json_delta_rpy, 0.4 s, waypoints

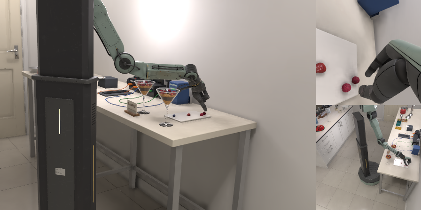R 404 -580 53, 7 -50 -87, 99 13 1, 12, tips 19 34 149, 20 78 150, 8 52 89, -13 48 79. Base. Camera -1435 -651 478, 96 18 -23, 19 -98 5

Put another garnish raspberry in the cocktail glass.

{"arm": {"position": {"x": 1.4, "y": 2.3, "z": -22.9}, "thumb": {"thumb_x": 0.1, "thumb_y": 0.6, "thumb_z": 0.0}, "index": {"index_x": -0.3, "index_y": -0.5, "index_z": 0.0}, "middle": {"middle_x": 0.8, "middle_y": 0.1, "middle_z": 0.3}, "ring": {"ring_x": 0.0, "ring_y": 0.0, "ring_z": -0.6}}, "base": {"forward": 0.1, "left": 0.0, "turn_left": 0.0}}
